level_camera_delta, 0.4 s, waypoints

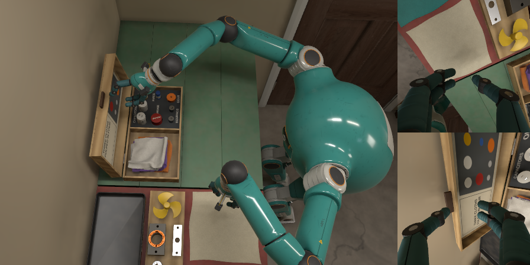R -221 1101 664, -74 67 -10, 67 74 -1, 51, tips 0 -34 146, 12 34 147, -12 33 147. L 134 1193 343, -1 100 0, -86 -1 51, 30, tips 0 24 145, 12 -23 146, -12 -23 147. Base. Camera 2126, 4 90 44, 100 -4 0

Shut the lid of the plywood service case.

R497500501500500500501t500500500i500500500m500500500 L503500498499501499501t500499500i500500500m500500500 B500500500
